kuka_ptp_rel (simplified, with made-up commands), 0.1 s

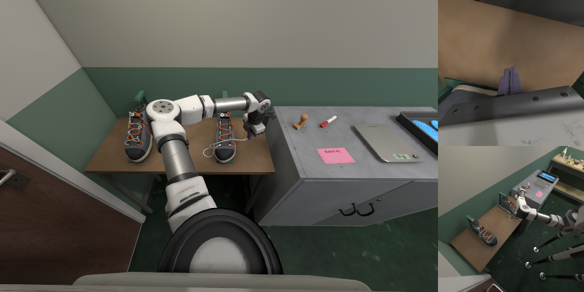R joints -32 96 99 98 90 79 -2, 762 -150 51, 9 0 -100, -90 -43 -8, 1. Torso joints 616. Base. Camera 247 1 602, 63 1 -77, 1 -100 0

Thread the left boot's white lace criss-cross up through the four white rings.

PTP_REL {A1 0.79, A2 -0.88, A3 0.70, A4 -1.37, A5 0.10, A6 -0.35, A7 -0.17}
GRIP(0.0)
